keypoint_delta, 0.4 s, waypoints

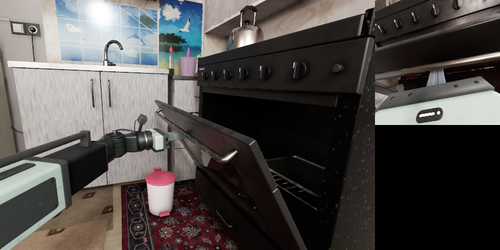R 3 185 704, 88 -4 48, 48 0 -88, 0. Camera 747, 1 21 98, 100 -3 0

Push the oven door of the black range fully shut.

R587476532497459498496458498
